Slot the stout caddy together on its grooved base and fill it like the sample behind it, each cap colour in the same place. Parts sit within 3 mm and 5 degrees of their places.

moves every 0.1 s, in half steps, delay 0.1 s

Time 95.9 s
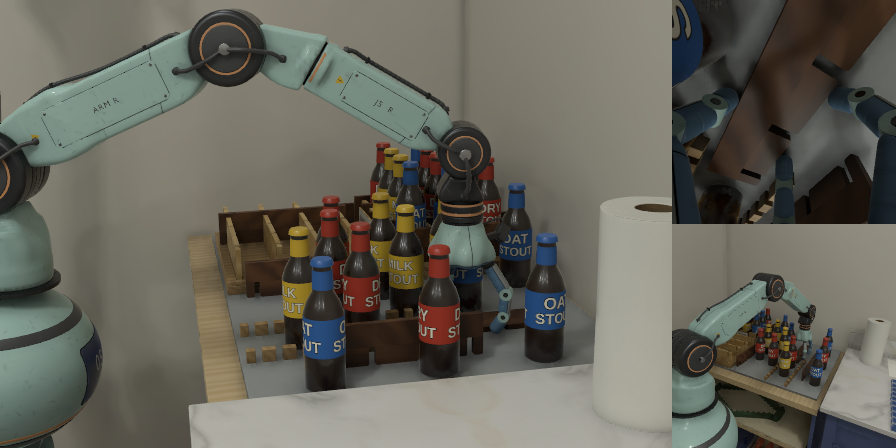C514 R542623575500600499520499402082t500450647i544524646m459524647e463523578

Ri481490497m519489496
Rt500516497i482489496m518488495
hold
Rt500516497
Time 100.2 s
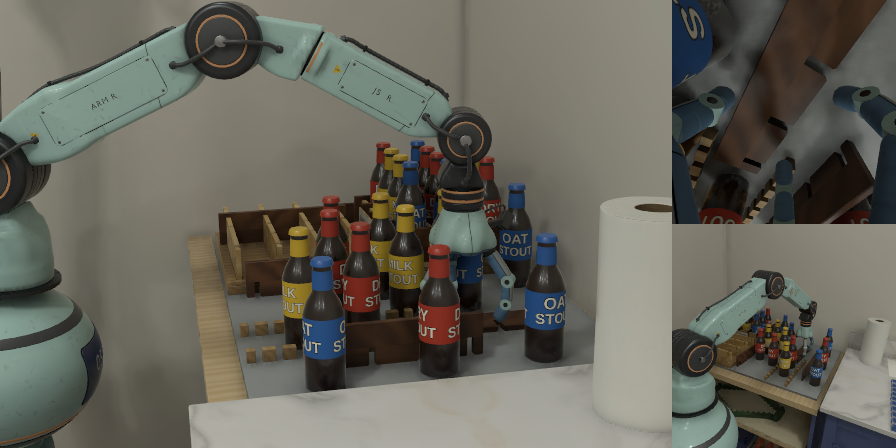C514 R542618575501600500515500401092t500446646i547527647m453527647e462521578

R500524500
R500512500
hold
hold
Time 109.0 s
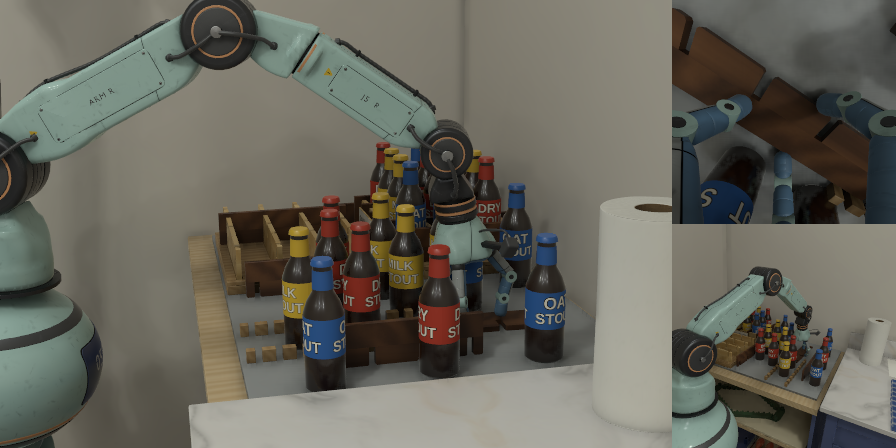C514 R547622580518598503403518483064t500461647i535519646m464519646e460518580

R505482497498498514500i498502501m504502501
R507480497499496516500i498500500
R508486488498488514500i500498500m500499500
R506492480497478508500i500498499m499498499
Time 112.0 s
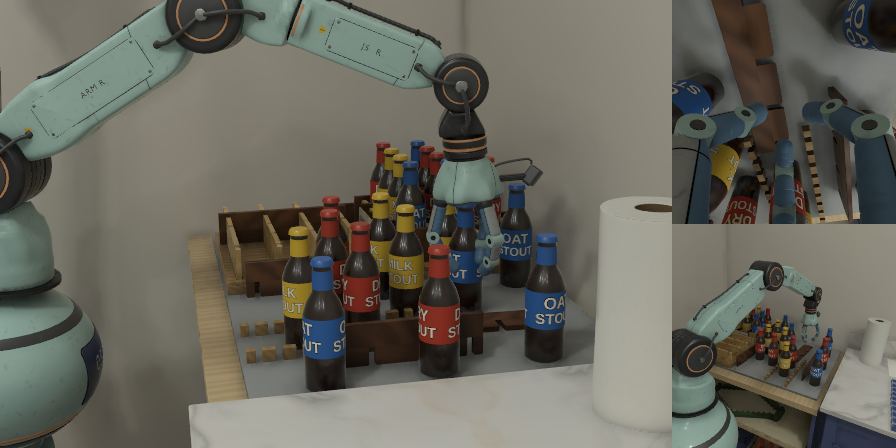C514 R545598570509600500454504411034t500476647i522513647m478513647e456512576

R483474488490420502500
R483476488491420504500
R483480488491420504500t500499500m499500500
R482480486491420504500
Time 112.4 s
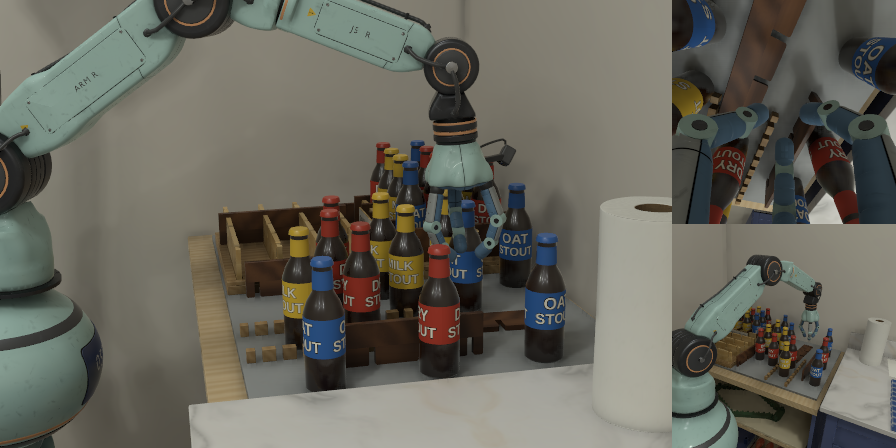C514 R541592567508600498513497401031t500476647i521512646m480512647e453507576

R482482486489420505500
R482482486489420505500
R481484487490420507500
R480486485490420507500
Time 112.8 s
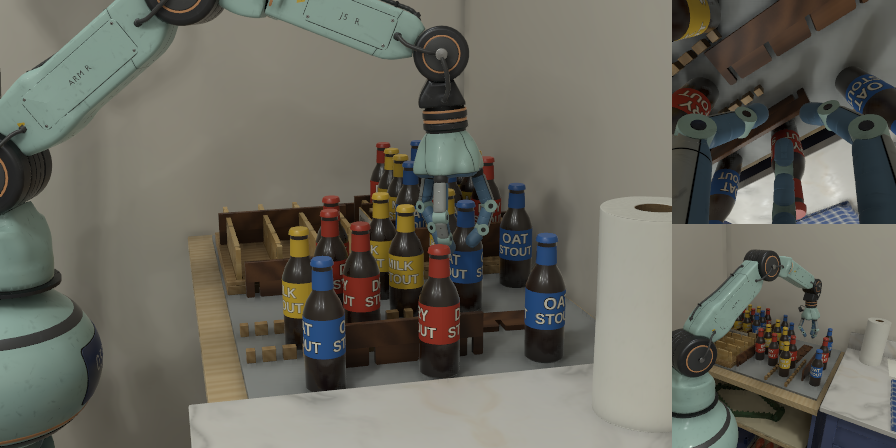C514 R537588564507600494567491426032t500476647i521512647m480512646e450503576

R480488485491420509500
R480488485491420509500
R480488485491420509500
R480488485491420509500
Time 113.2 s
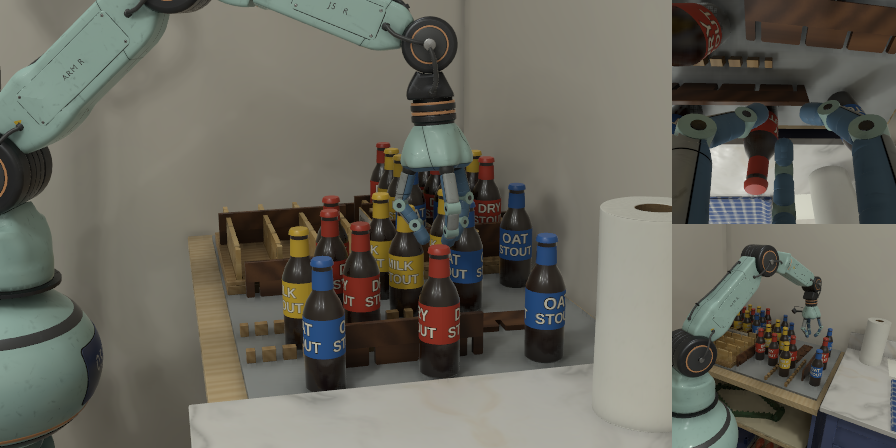C514 R532585561507599490597491478032t500476647i521512647m480512646e446499575

R478490486492420511500
R477494484492420512500
R477494484492420512500
R476496482491420513500
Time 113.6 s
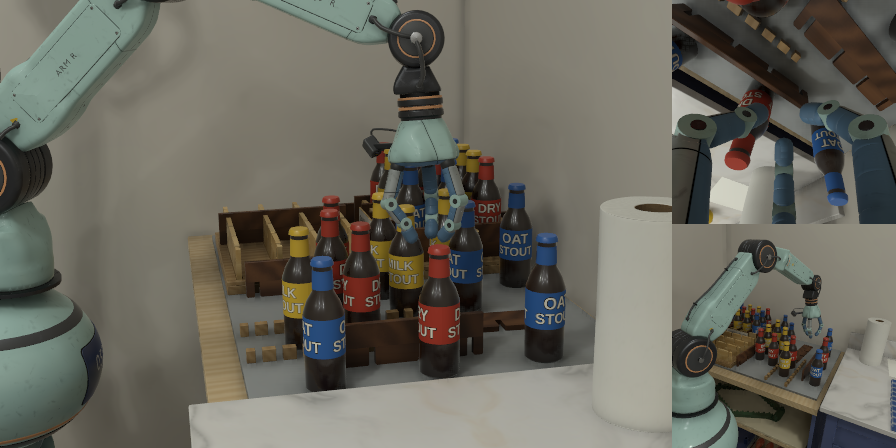C514 R528584557506599488593499538032t500476647i521512647m480512646e442495575

R474500481491420513500
R475504483492420512500
R475512483491420513500
R476518482492422515500
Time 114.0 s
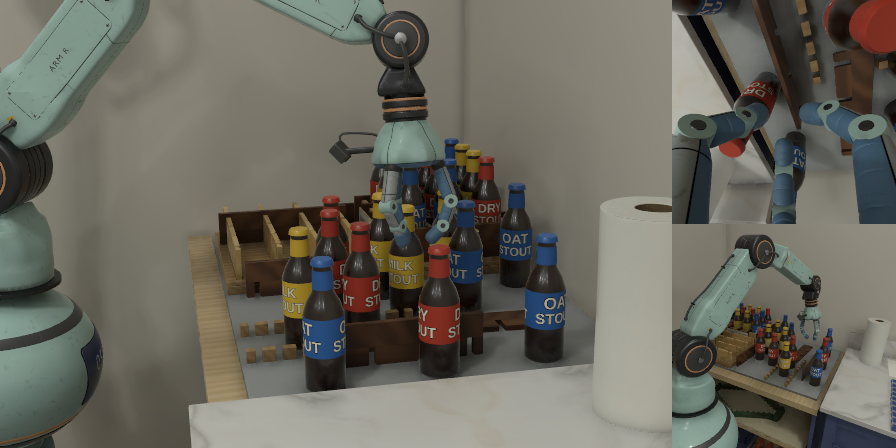C514 R522584553506599484554510583032t500476647i521512647m480512646e439492574

R477526484492420517500
R481536487492422515500
R484550490492436512500
R488560492496452511500
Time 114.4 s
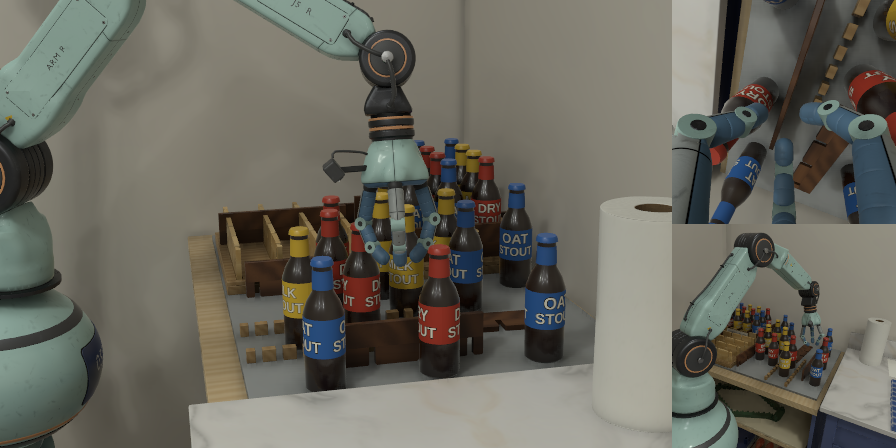C514 R518591550505598480499520598032t500476647i521512647m480512646e437491574

R493556494499474507500
R496544497499492503500
R500526500
R501508502499500498500
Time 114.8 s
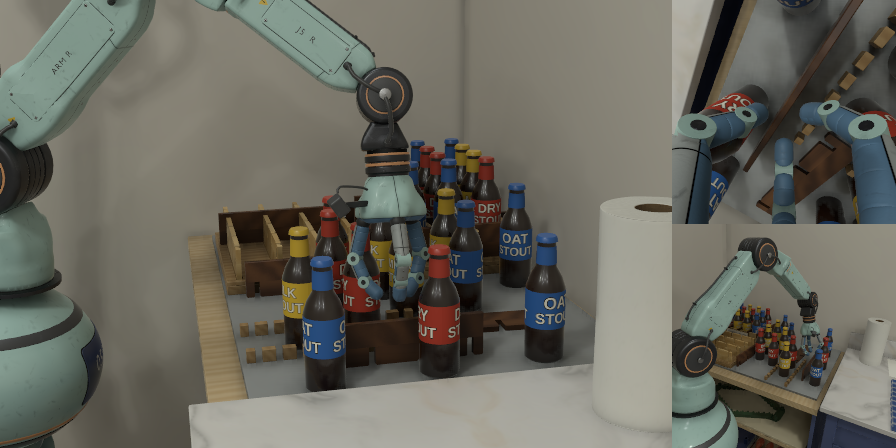C514 R516602549504598480482521596032t500476647i521512647m480512646e441494573

hold
hold
R499516498
R499532498
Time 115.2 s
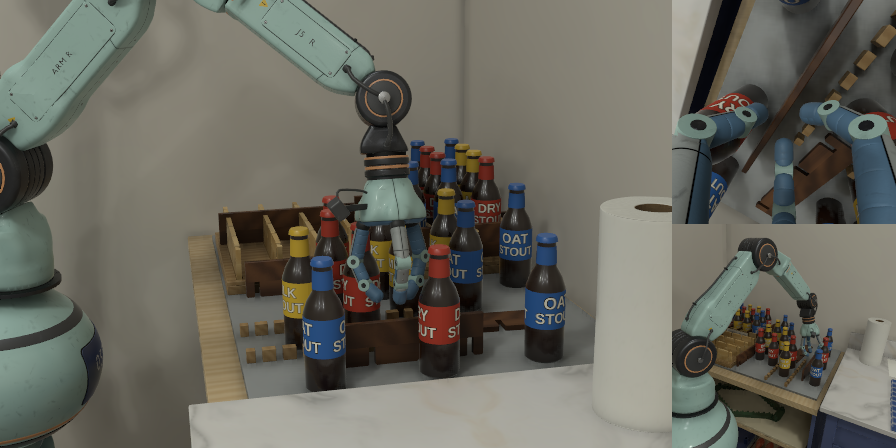C514 R516602549505598479482521596032t500476647i521512647m480512646e441494573

R500540500
R500538500
R500532500
R500526500
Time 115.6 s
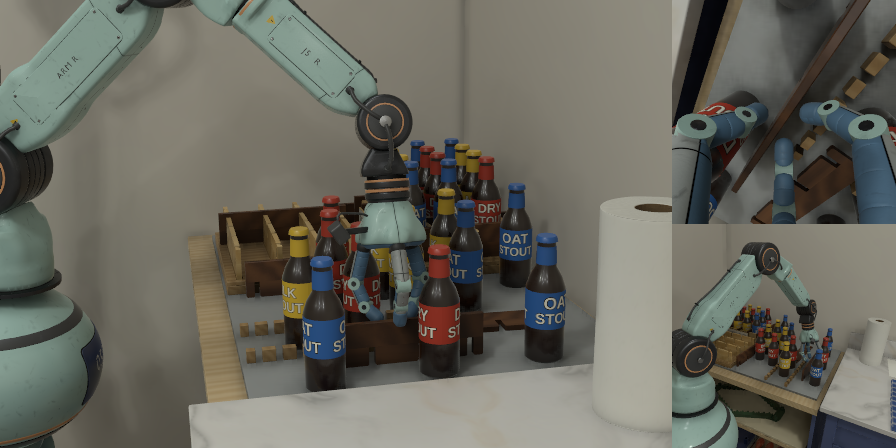C514 R516610549505598479482521596032t500476647i521512647m480512646e444497573

R501514502
hold
R498500501
hold
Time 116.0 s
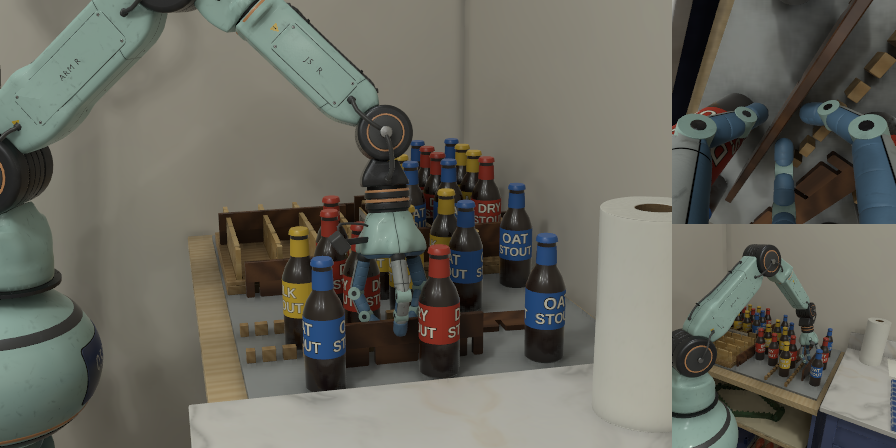C514 R516613549505598479482521596032t500476647i521512647m480512646e446499572

Rt500506500i495497500m505497500
Rt500512500i490494500m510494500
Rt500512500i490494500m510494500
Rt500504498i494497497m505497497
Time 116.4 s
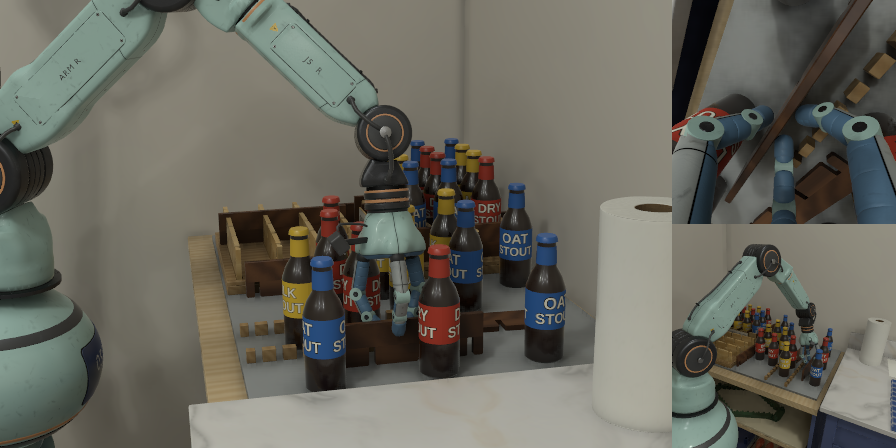C514 R516613549505598479482521596018t500484647i516509647m485509647e445498573

Rt500514492i482490489m517490489
Rt500523486i473484479m527484479
R500498500t500527482i471482475m529482475
R500484500t500529480i473482474m528482474
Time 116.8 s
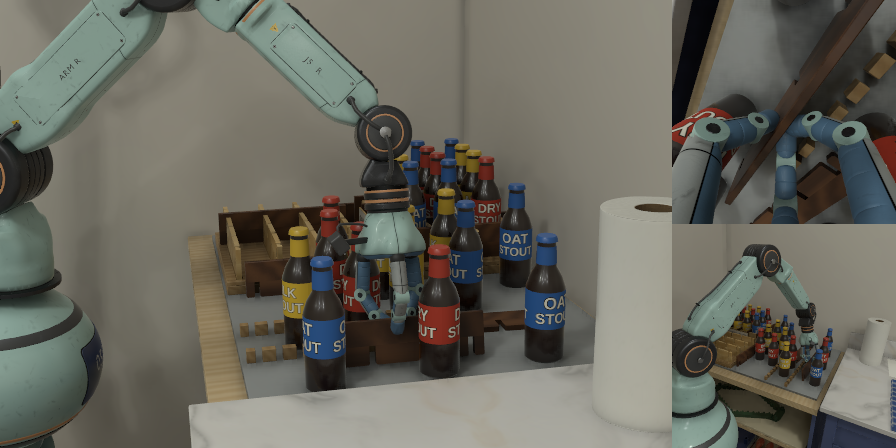C514 R516613549505598479482521596003t500488645i505506643m494506643e445499573

R500464500t500527482i474482475m527482475
R500440500m526482475
R500420500i474482476m526482476
R502396499t500526483i475482476
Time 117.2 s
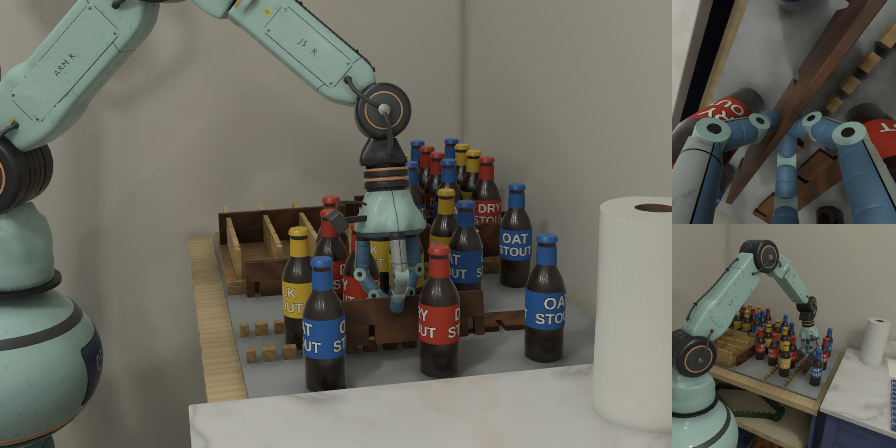C514 R516603549505598479482521596002t500488645i505506642m495506642e442495573

R499382503
R495376518t500525483m525482476
R489382538i475482477m525482477
R480402567503500501500
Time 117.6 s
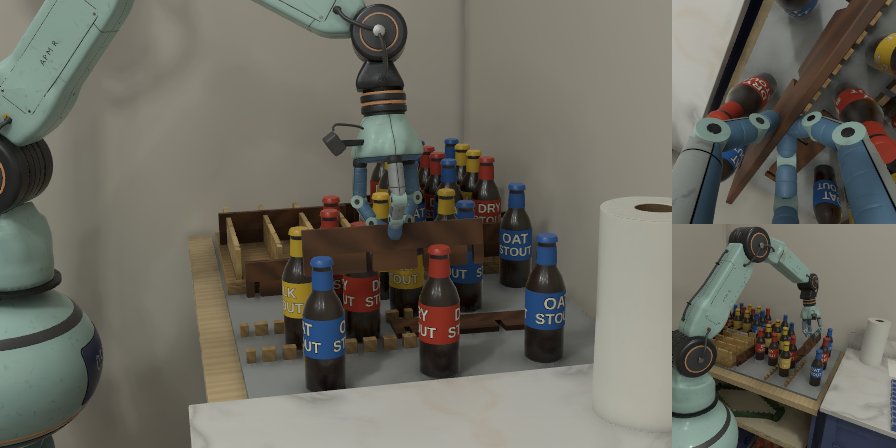C514 R515578551505598480482521596002t500488645i505506642m495506643e433487575

R474422591
R468446607504500503500
R464464618505500502500i476483477m525483477
R464478618505500502500t500525484
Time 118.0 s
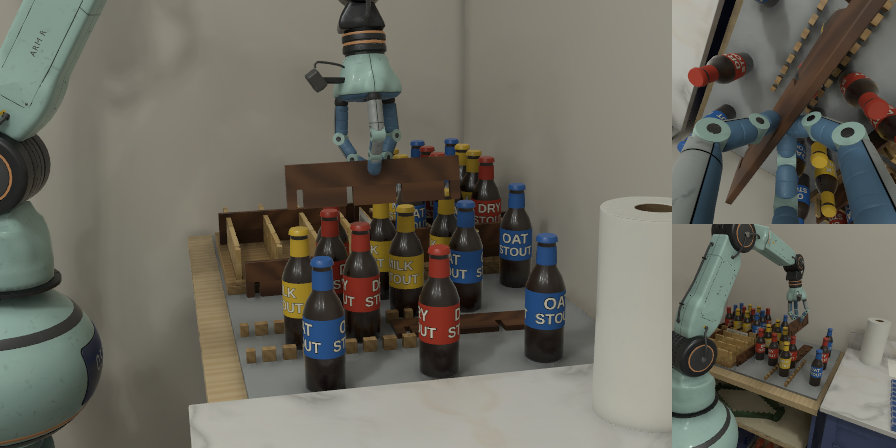C514 R509562572505598482482519596002t500488645i505506643m495506643e423481581

R463486621505500502500i476483478
R463492625507500501500
R463494623508500503500m524483478
R463492621
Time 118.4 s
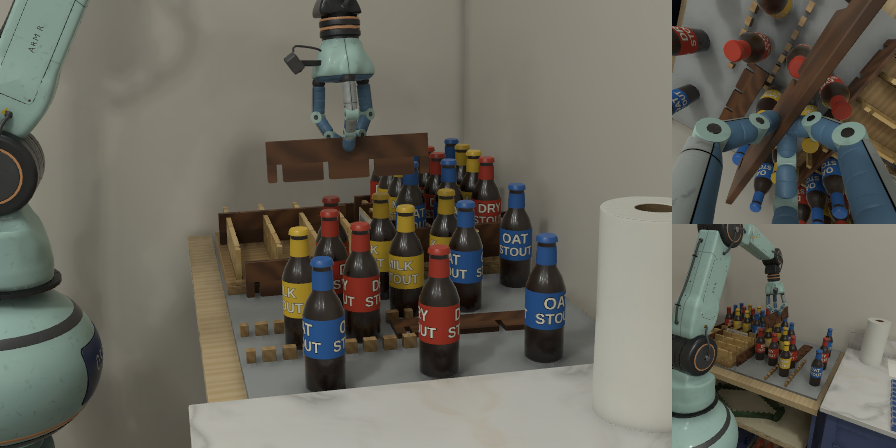C514 R501559598504599485482515597002t500488645i505506643m495506643e416478588

R464492622507500501500
R463494623507502501500t500524484
R463494623508502503500
R463494623508500503500
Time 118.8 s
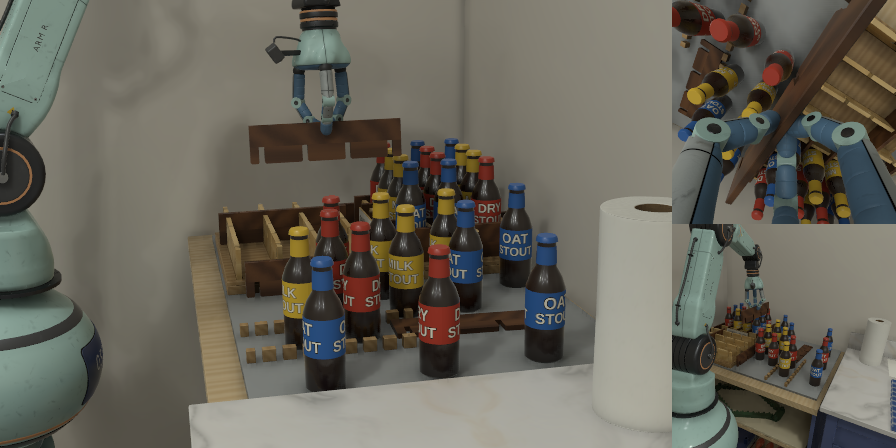C514 R492557625503599489482511598002t500488645i505506643m495506643e413477594

R463494621507500501500
R463494623507500501500
R464494622507500501500
R464492622507500501500
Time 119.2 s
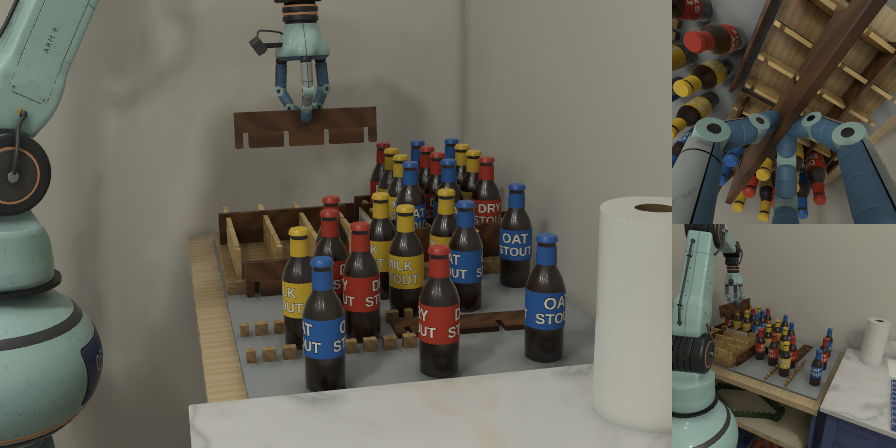C514 R483556651502600494482507598002t500488645i505506643m495506643e414479602

R463494623507500501500
R464502622505500502500
R463512621505500502500
R466530617505500502500
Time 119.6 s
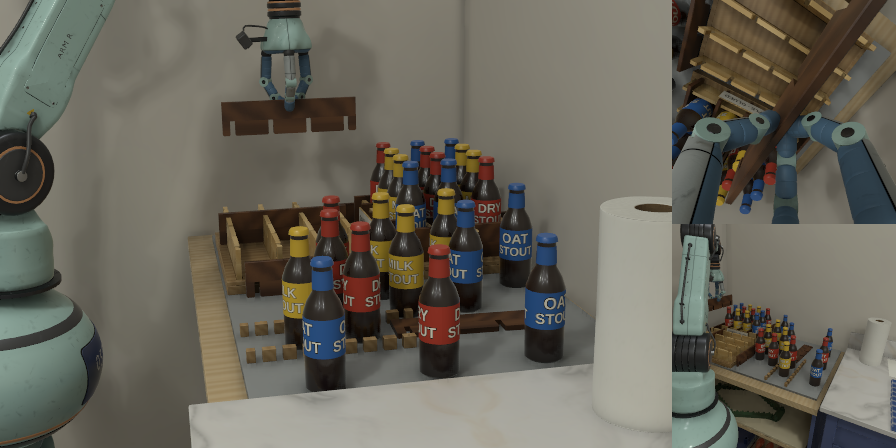C514 R475555678501600497482503598002t500488645i505506643m495506643e416484614

R467548608505500502500
R475576584504500500500
R483598559504500500500
R491604528
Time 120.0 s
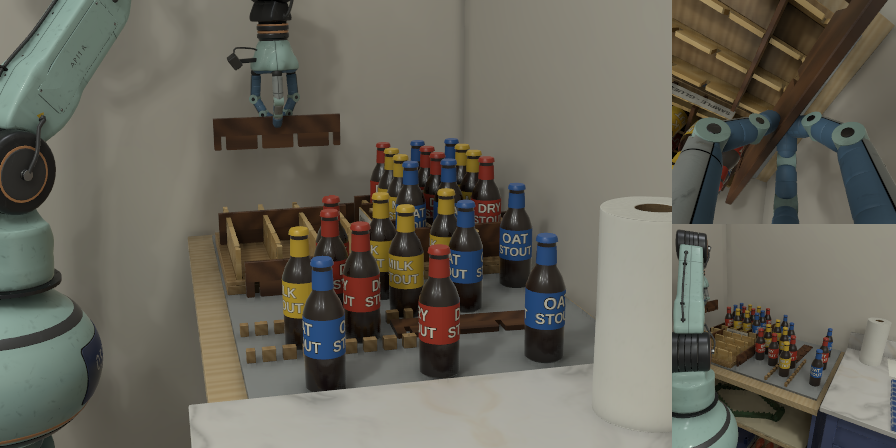C514 R468568699500600499482501598002t500488645i505506643m495506643e418493628

R498596510
R502576499
R501552497
R499526498
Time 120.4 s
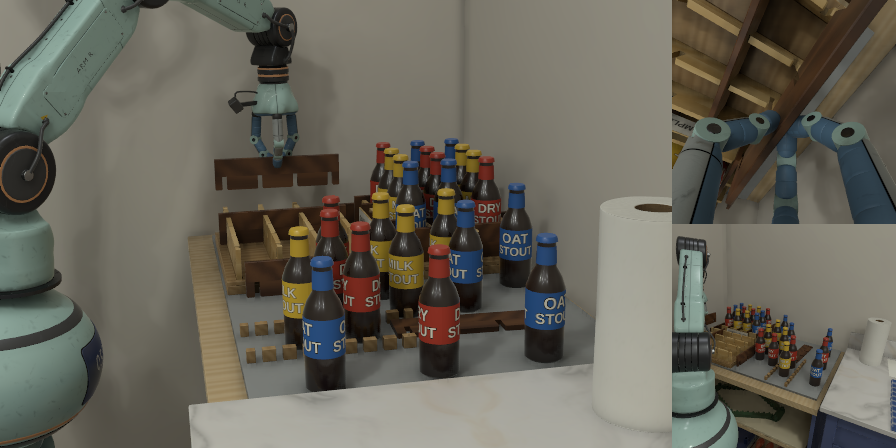C514 R468587701500600500482500598002t500488645i505506643m495506643e420498633

hold
hold
hold
R501514497500498500500
R499528498497496499500
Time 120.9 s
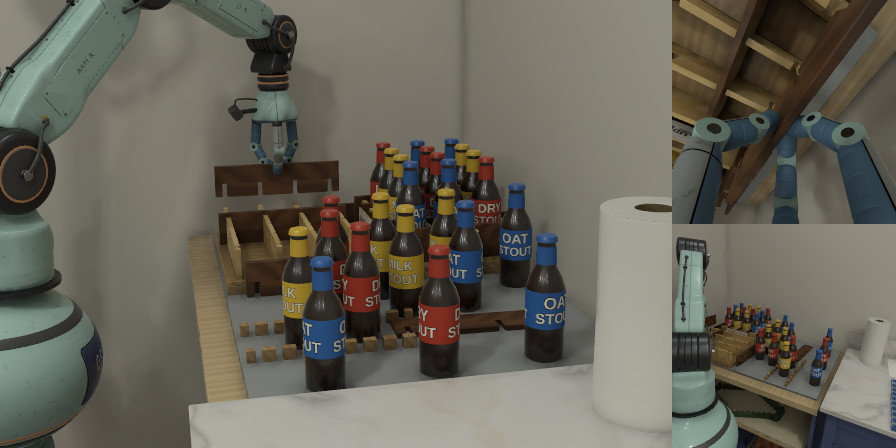C514 R468589701500600501482499598002t500488645i505506643m495506643e421499633

R499530498
R500526500
R500526500
R499530498
